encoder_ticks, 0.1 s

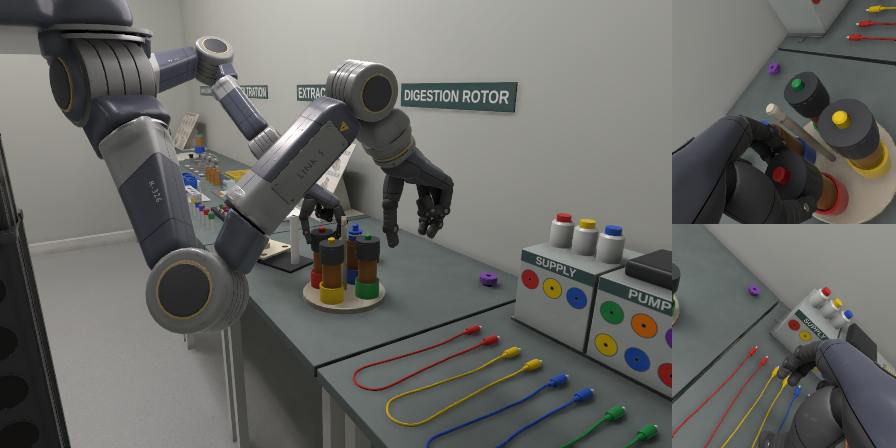R joints 71 44 -43 106 50 -97 -11, 449 -380 1034, 1 0 -100, 99 15 1, 57, tips 15 10 124, 24 83 125, 6 83 125, -10 40 66, -21 39 60. L joints 13 98 -127 94 48 -38 87, 501 -5 913, 1 0 -100, -91 41 -1, 41, tips 26 -16 124, 23 -74 125, 4 -71 123, -10 -41 56, -22 -41 51. Torso joints 629. Base. Camera 26 -891 1245, 48 83 -29, 87 -50 -1
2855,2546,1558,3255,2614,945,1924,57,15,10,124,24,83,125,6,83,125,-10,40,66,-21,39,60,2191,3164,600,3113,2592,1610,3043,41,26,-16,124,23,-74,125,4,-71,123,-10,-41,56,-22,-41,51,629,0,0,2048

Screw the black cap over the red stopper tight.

2853,2548,1558,3251,2613,947,1923,57,14,11,124,24,83,125,6,83,125,-10,40,66,-21,39,60,2197,3164,564,3094,2604,1717,2942,26,20,-58,110,22,-54,120,6,-57,119,-11,-43,55,-21,-41,51,628,0,0,2048
